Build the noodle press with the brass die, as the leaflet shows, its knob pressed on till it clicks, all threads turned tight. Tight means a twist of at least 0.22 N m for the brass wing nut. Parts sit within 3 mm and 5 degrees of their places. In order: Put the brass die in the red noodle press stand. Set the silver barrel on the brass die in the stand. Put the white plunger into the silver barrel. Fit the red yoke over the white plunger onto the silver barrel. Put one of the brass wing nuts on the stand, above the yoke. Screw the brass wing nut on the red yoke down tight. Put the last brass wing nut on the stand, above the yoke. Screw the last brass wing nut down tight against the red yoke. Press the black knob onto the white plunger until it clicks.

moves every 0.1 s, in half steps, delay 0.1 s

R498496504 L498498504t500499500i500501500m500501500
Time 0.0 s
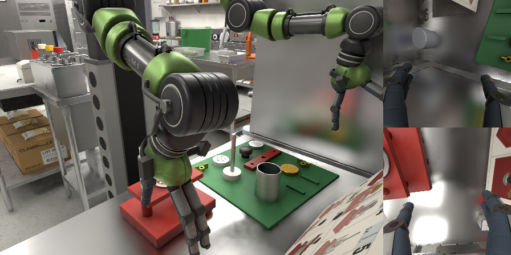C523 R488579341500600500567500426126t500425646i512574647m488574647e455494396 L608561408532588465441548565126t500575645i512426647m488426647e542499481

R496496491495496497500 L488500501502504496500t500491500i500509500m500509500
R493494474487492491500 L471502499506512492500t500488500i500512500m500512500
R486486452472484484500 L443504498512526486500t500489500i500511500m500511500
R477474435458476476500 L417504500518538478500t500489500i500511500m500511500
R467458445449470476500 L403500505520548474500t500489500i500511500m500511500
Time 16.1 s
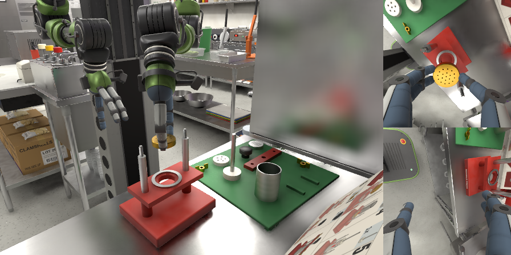C523 R441567426528590468559457431126t500425646i512574647m488574647e380503497 L483562379500600501504501400043t500530645i512470647m488469646e493511482

L500566504
L500546504
L501524503
hold
hold
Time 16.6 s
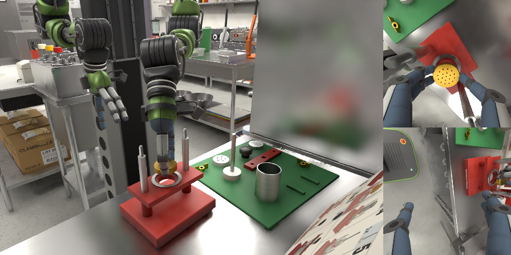C523 R441567426528590468559457431126t500425646i512574647m488574647e380503497 L483574379500600501504501400043t500530645i512470647m488469646e493511482

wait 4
L503496504
hold
hold
hold
L500508504
L500518504
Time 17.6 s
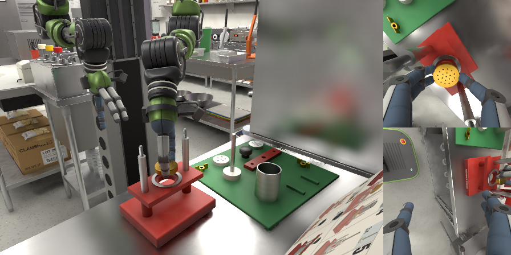C523 R441567426528590468559457431126t500425646i512574647m488574647e380503497 L484574379500600500504500400043t500530645i512470647m488469646e494511482

L500524504
L501518503
L501514503
L501510503
L501506503
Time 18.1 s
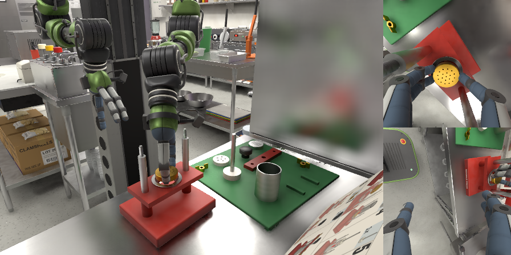C523 R441567426528590468559457431126t500425646i512574647m488574647e380503497 L484579379500600500504500400043t500530645i512470647m488469646e494511481

L501502503
hold
hold
L501498503t500492499i500507499m500507499
Lt500501500i500501500m500501500
Lt500501500i500499500m500499500
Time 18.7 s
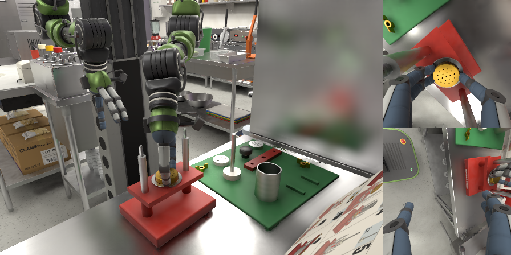C523 R441567426528590468559457431126t500425646i512574647m488574647e380503497 L484580379500600500504500400045t500531645i512470647m488469647e494511481

Lt500502500i500497500m500497500
Lt500503500i500495500m500496500
Lt500507500i500493500m500494500
hold
hold
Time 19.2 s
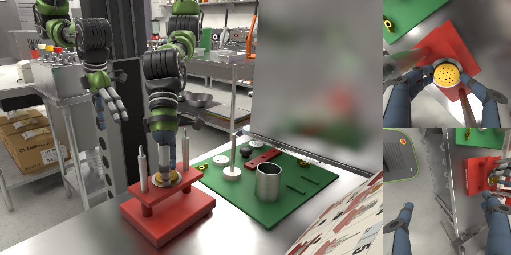C523 R441567426528590468559457431126t500425646i512574647m488574647e380503497 L484580379500600500504500400055t500536645i512464647m488464647e494511481

Lt500502500m500498500
hold
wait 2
L501476503
L501450503
L501414503500498500500
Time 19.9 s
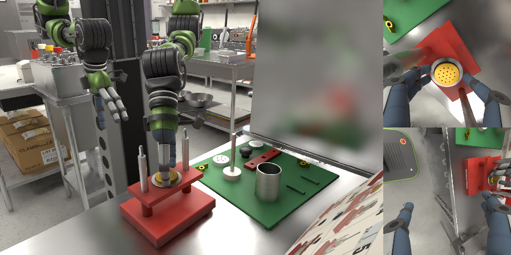C523 R441567426528590468559457431126t500425646i512574647m488574647e380503497 L484577379500600500504500400060t500539645i512462647m488462646e494511482

L500390504500496500500t500504500i500496500m500496500
L503372504500496500500t500507500i500493500m500493500
L511366505500494500500
L531372509500488500500
L555386515500480500500
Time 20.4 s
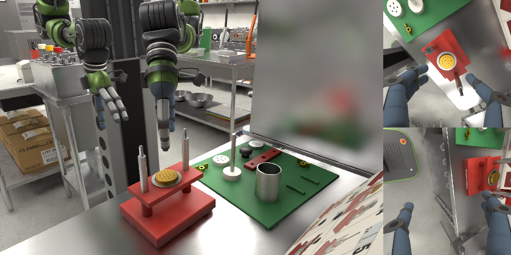C523 R441567426528590468559457431126t500425646i512574647m488574647e380503497 L486551379500600500508500400073t500545645i512456647m488456647e494511482

L586426521502474501500
L610466527502472501500
L623512531502472501500
L623542531501472498500
L617564530501472498500
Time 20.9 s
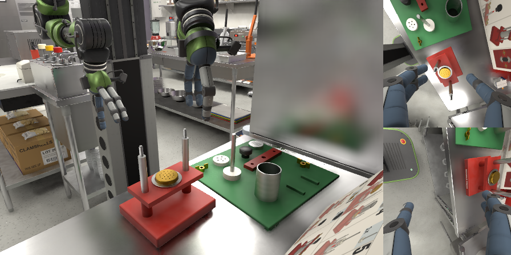C523 R441567426528590468559457431126t500425646i512574647m488574647e380503497 L511546385500600500530500405073t500546645i512455647m488455646e501513484

L612574528499472497500
L607580528498470499500
L604584526498470499500
L599588526500472500500
L596588524500474500500
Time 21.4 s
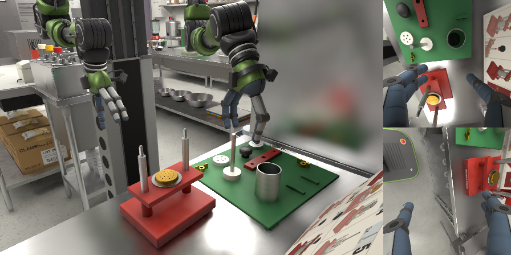C523 R441567426528590468559457431126t500425646i512574647m488574647e380503497 L532562390499600500548500412073t500546645i512455647m488455646e507515489

L581582521498480499500
L563570517499486497500
L537552510499494497500
L519534507
L505518503
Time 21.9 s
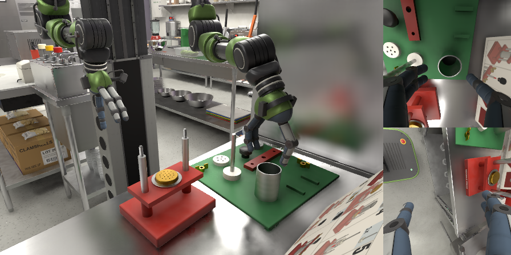C523 R441567426528590467559457431126t500425646i512574647m488574647e380503497 L545577393500600500556500417073t500546645i512455647m488455646e510515490

hold
hold
L501498503
hold
hold
L503516499
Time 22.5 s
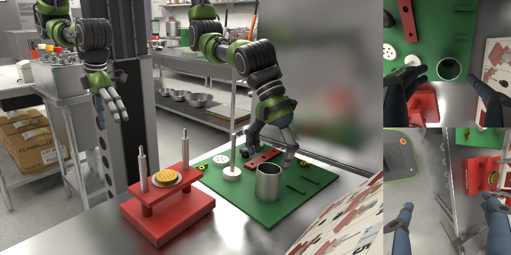C523 R441567426528590468559457431126t500425646i512574647m488574647e380503497 L545578393500600500556500417073t500546645i512455647m488455646e510515490

L505534494
L505556494
L504566497t500499500i500501500m500501500
L501562503t500495500i500504500m500504500
L501544503t500499500i500501500m500501500
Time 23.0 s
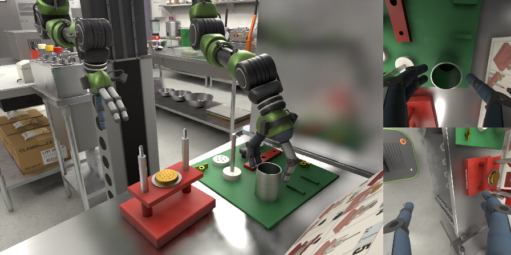C523 R441567426528590468559457431126t500425646i512574647m488574647e380503497 L546590391500600500556500417069t500543645i512457647m488457646e512513486

L498524504t500493500i500505500m500505500
L498510504t500501500i500499500m500499500
Li500499500m500499500
Lt500496500i500504500m500504500
Lt500495500
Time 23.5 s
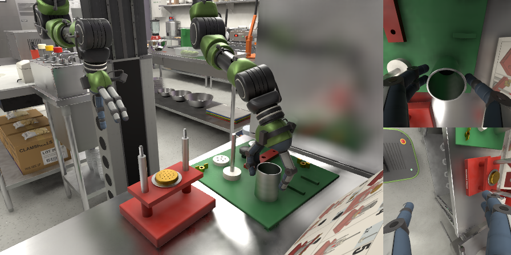C523 R441567426528590467559457431126t500425646i512574647m488574647e380503497 L546592392500600500556500417064t500541645i512459647m488459647e512512486

Lt500495500i500505500m500505500
Lt500495500i500505500m500505500
Lt500495500i500505500m500505500
Lt500495500i500505500m500505500
Li500503500m500503500
Lt500485497i500511498m500511498
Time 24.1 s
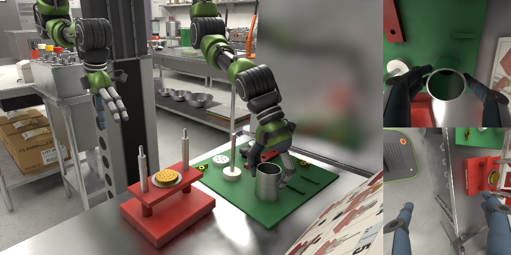C523 R441567426528590468559457431126t500425646i512574647m488574647e380503497 L546592392500600500556500417052t500535645i512465647m488465647e512512486

Lt500475493i500519496m500519496
Lt500472491i500521495m500521495
Lt500472491i500523495m500523495
Li500523494
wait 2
L497476501
L492454498
L472426484500508500500
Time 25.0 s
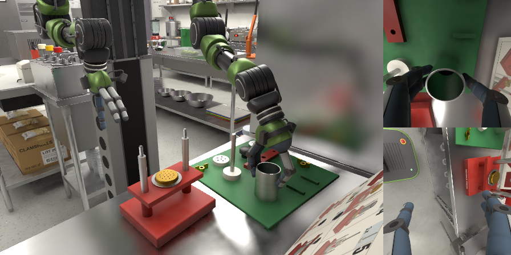C523 R441567426528590468559457431126t500425646i512574647m488574647e380503497 L546591392500600500556500417051t500533645i512465647m488465647e511513487

L449412472500516500500
L428404457500524500500
L416404453500528500500
L409408454500528500500
L406410459500528500500
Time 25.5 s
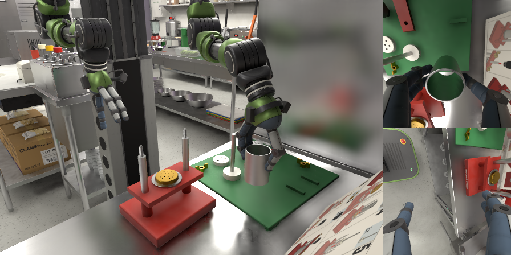C523 R441567426528590467559457431126t500425646i512574647m488574647e380503497 L533572384501600500544500410051t500533645i512465647m488465647e507512484

L405410465500528500500
L402410472500530500500
L399412482502528501500
L395414489502526501500
L391418498499522502500
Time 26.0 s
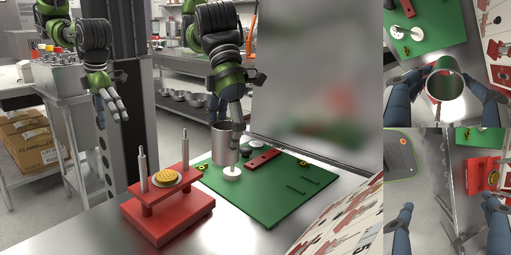C523 R441567426528590468559457431126t500425646i512574647m488574647e380503497 L512554377501600500524500403051t500533645i512465647m488465647e501510479

L389426506499518502500
L388438513500516500500
L397454517500516500500
L421486514500514500500
L450518510502512501500
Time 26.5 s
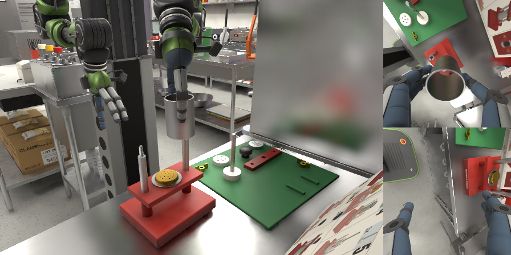C523 R441567426528590468559457431126t500425646i512574647m488574647e380503497 L487541378501600500509500400051t500533645i512465647m488465647e494509478

L477556506
L493584505499504502500
L500592504499504502500
L500584504
L501558503
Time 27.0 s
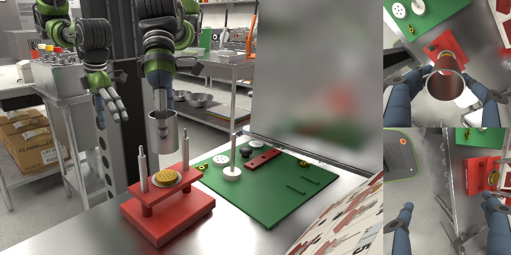C523 R441567426528590468559457431126t500425646i512574647m488574647e380503497 L484557379501600501505501400051t500533645i512465647m488465647e493511481

L498538504498502499500
hold
L500506504
hold
hold
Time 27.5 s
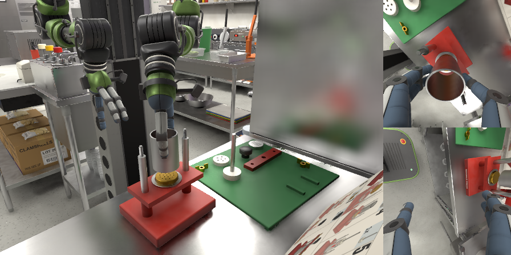C523 R441567426528590468559457431126t500425646i512574647m488574647e380503497 L484562379501600500504500400051t500533645i512465647m488465647e493511482

L501496503
hold
hold
L501510503501500503500
L500526504
L500532504
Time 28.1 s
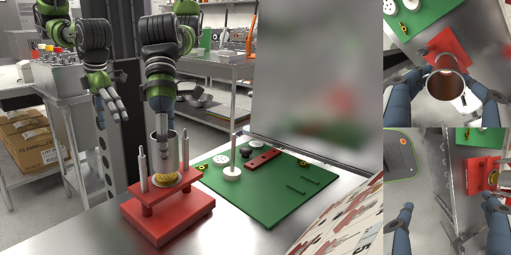C523 R441567426528590468559457431126t500425646i512574647m488574647e380503497 L484564379500600501504501400051t500533645i512465647m488465647e494511482

L500528504
L501522503
L501518503
hold
hold
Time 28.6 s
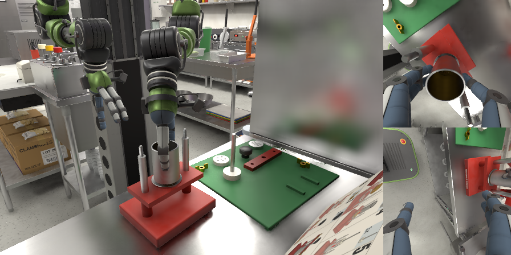C523 R441567426528590468559457431126t500425646i512574647m488574647e380503497 L484570379500600501504501400051t500533645i512465647m488465647e494511482

L499498502
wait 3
L500500504t500480495i500518496m500518496
Lt500493499i500506499m500506499
Lt500501500i500499500m500499500
Lt500502500i500498500m500498500
Lt500503500i500497500m500497500
Lt500503500i500496500m500496500
L501498503t500508500i500493500m500494500
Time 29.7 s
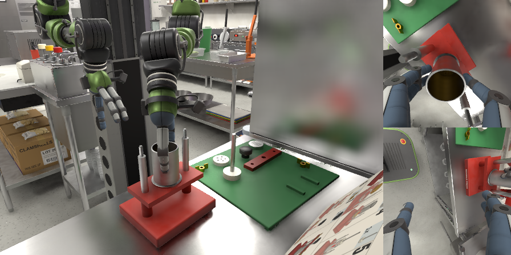C523 R441567426528590468559457431126t500425646i512574647m488574647e380503497 L484570379500600501504501400058t500537645i512462647m488462647e494511482

Lt500506500i500495500m500496500
hold
hold
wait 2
L501476503
L500452504
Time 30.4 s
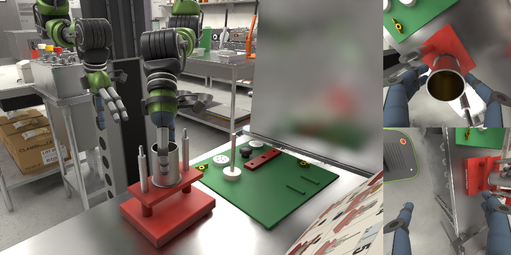C523 R441567426528590468559457431126t500425646i512574647m488574647e380503497 L484569379500600501504501400068t500543645i512457647m488458647e494511482

L501420503500498500500
L502402505500496500500t500495501i500504500m500504500
L513400514500494500500t500488501i500512500m500512500
L532414530500490500500t500488500i500512500m500512500
L561442551500482500500t500488500i500512500m500512500
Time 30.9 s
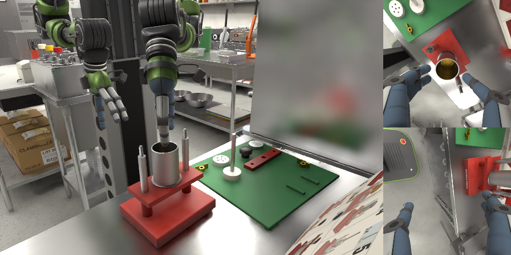C523 R441567426528590468559457431126t500425646i512574647m488574647e380503497 L486551380500600500507500400050t500534646i512466647m488467647e494511482

L585470570500474500500t500488500i500512500m500512500
L600494582500470500500t500497499i500502499m500503499
L605512585500466500500t500488497i500509498m500509498
L603526584500466500500t500499500i500502500m500501500
L601536583501466498500t500490498i500508499m500508499
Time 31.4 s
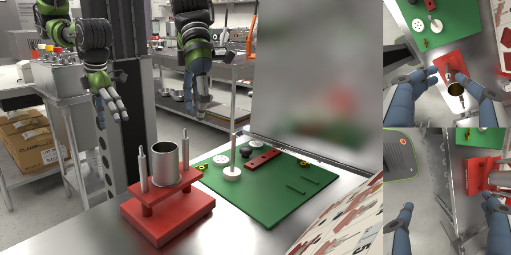C523 R441567426528590468559457431126t500425646i512574647m488574647e380503497 L506549396499600500529500404025t500520644i512477646m488478646e500518496

L598544581501466498500t500502501i500501501m500501501
L592550576501468498500t500494498i500504499m500504499
L576554561500474500500t500504502i500499501m500499501
L557552547500482500500
L535544529m500498501
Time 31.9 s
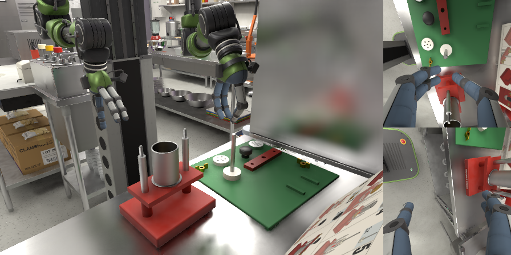C523 R441567426528590467559457431126t500425646i512574647m488574647e380503497 L525561412499600500550500413024t500521646i512479646m488480646e502522510

L519532516501496498500t500502500
L505518507
L501508503
hold
hold
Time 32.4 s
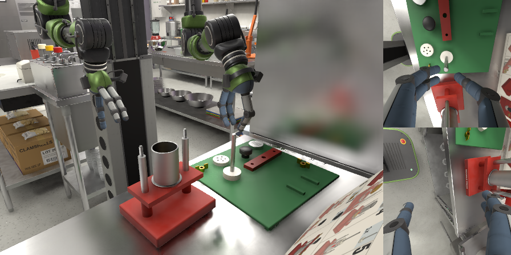C523 R441567426528590467559457431126t500425646i512574647m488574647e380503497 L527564413500600500550500414026t500522645i512479647m488479647e502522512

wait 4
L500500500
hold
hold
L499498502
hold
L499500502
L499514502
L501528503
L501542503
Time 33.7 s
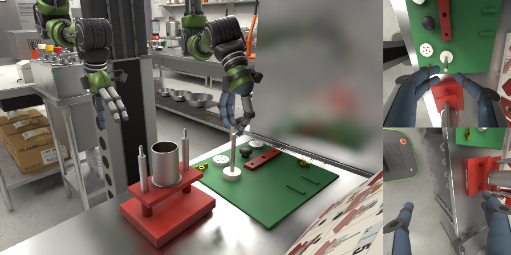C523 R441567426528590467559457431126t500425646i512574647m488574647e380503497 L527567413500600500550500414026t500522645i512479647m488479647e502522512

L501548503
L499542502t500497499i500503499m500503499
L499532502t500498500i500502500m500502500
L499518502t500498499i500502499m500502499
Lt500496499i500503499m500503499
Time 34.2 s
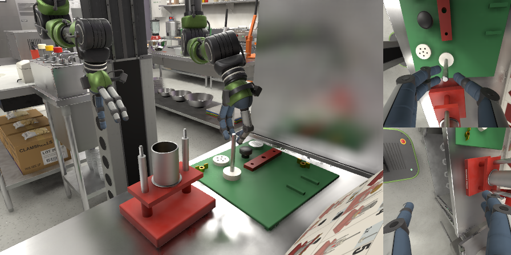C523 R441567426528590467559457431126t500425646i512574647m488574647e380503497 L527575413500600500550500414021t500520645i512481646m488481646e502522513

Lt500499500i500501500m500501500
Lt500498500i500502500m500502500
Lt500498501i500503501m500503501
hold
Lt500497501i500504501m500504501
Lt500496500i500505500m500505500
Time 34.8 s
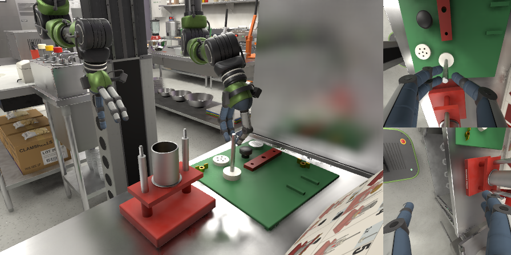C523 R441567426528590467559457431126t500425646i512574647m488574647e380503497 L527575413500600500550500414015t500517645i512484647m488485647e502522513

Lt500496500i500505500m500505500
Lt500495500i500506500m500506500
Lt500496500i500505500m500505500
Lt500495500i500506500m500506500
Lt500499499i500502499m500502499
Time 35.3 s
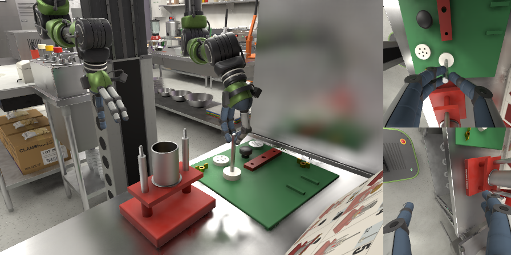C523 R441567426528590467559457431126t500425646i512574647m488574647e380503497 L527575413500600500550500414003t500511646i512491647m488491647e502522513

Lt500496498i500503498m500504498
Lt500495497i500504497
Lt500494498m500505498
hold
Li500504499
hold
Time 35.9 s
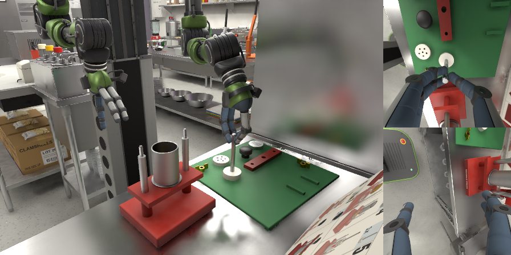C523 R441567426528590467559457431126t500425646i512574647m488574647e380503497 L527575413500600500550500414000t500510645i512492646m488492647e502522513

hold
L499474502
L497448501
L495410497500496500500
L489386495500492500500
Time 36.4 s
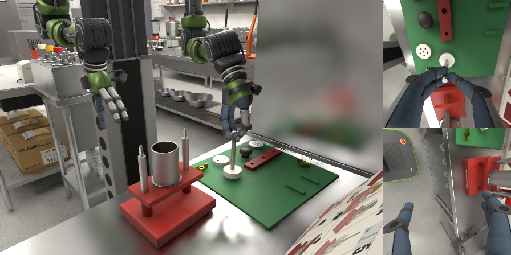C523 R441567426528590467559457431126t500425646i512574647m488574647e380503497 L527570413500600500551500414000t500510645i512492647m488493647e502522512

L482368486500488500500
L472366479500488500500
L462370469500488500500
L448378460500488500500
L435388451500488500500
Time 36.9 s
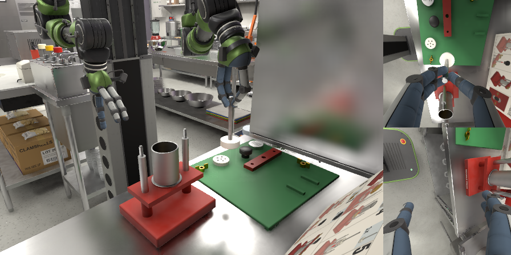C523 R441567426528590467559457431126t500425646i512574647m488574647e380503497 L520540407500600499558500419000t500510645i512492647m488493647e502519501

L423400440500488500500
L411418432502486501500
L405432427502486501500
L398450423500486500500
L397464420500488500500
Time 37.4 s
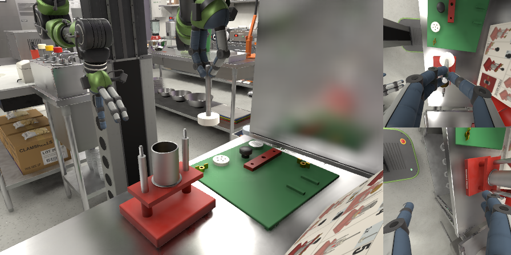C523 R441567426528590467559457431126t500425646i512574647m488574647e380503497 L502523392500600500566500425000t500510645i512492647m488493647e496510480

L400486424500490500500
L409502431
L434524453
L464538475497498501500
L488540494
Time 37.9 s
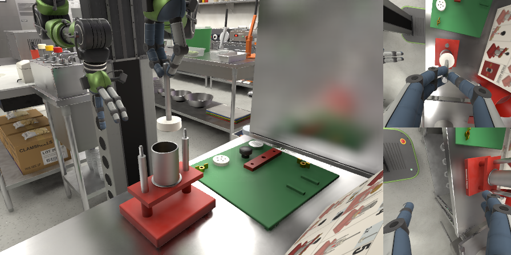C523 R441567426528590468559457431126t500425646i512574647m488574647e379503497 L485524379500600501569500428000t500510645i512492647m488493647e488502469

L497532501
L500518504
hold
hold
hold
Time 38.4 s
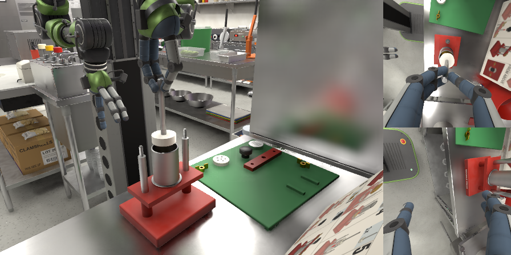C523 R441567426528590468559457431126t500425646i512574647m488574647e380503497 L484529378500600500570500429000t500510645i512492647m488493647e488503471

hold
hold
hold
hold
hold
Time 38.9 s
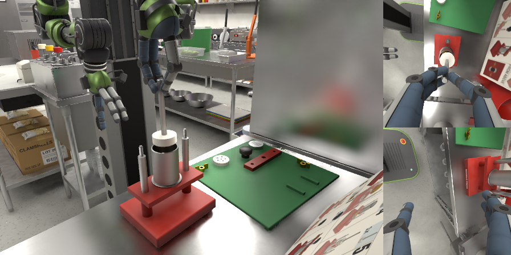C523 R441567426528590468559457431126t500425646i512574647m488574647e380503497 L484530378500600500570500429000t500510645i512492647m488493647e488503471

hold
L500498504
hold
hold
L502498505
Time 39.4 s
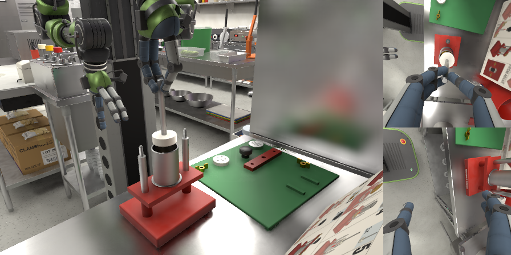C523 R441567426528590468559457431126t500425646i512574647m488574647e380503497 L484530378500600500570500429000t500510645i512492647m488493647e488503471

L501502507
L501506507
L498508508
L499508506
L500508504
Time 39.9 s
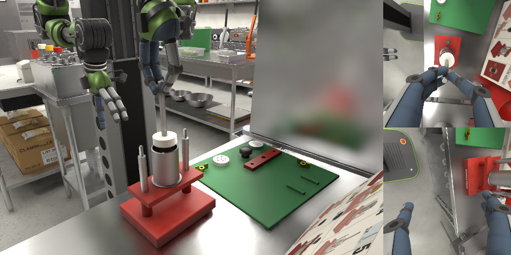C523 R441567426528590468559457431126t500425646i512574647m488574647e380503497 L484531379500600500570500429000t500510645i512492647m488493647e488504472

L500508504
L501508503
L500510504
L501510503
L500510504
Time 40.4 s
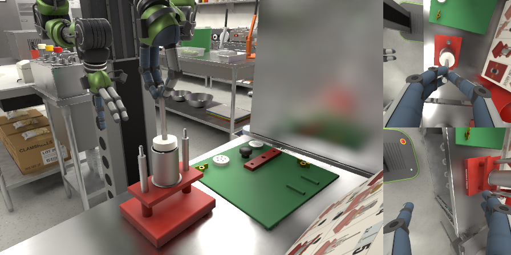C523 R441567426528590468559457431126t500425646i512574647m488574647e380503497 L484533379500600500570500429000t500510645i512492647m488493647e488505473

L500508504
L500506504
hold
L501500503
hold
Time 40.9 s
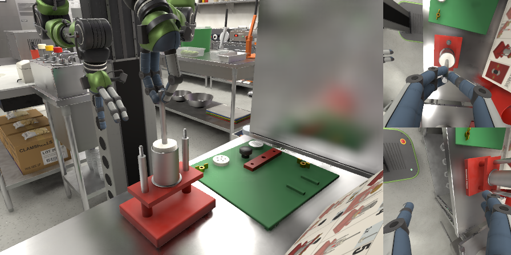C523 R441567426528590468559457431126t500425646i512574647m488574647e380503497 L484535379500600500570500429000t500510645i512492647m488493647e488505473

hold
L500514500
L501530498
L501548498
L502556501
L502556501
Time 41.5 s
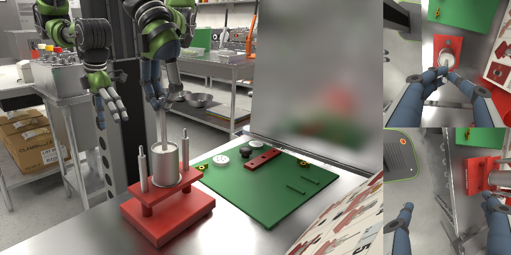C523 R441567426528590468559457431126t500425646i512574647m488574647e380503497 L484543379500600500570500429000t500510645i512492647m488493647e488506474

L501550503
L501536503
L500524504
L499512502
hold
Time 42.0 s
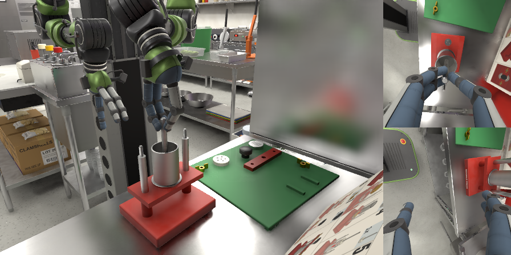C523 R441567426528590468559457431126t500425646i512574647m488574647e380503497 L484551379500600500570500429000t500510645i512492647m488493647e489507475

hold
L500500504
hold
Lt500496498
Lt500499499i500500499m500500499
Lt500506500i500493500m500492500
Lt500510500i500488500m500488500
Lt500511501i500488501m500488501
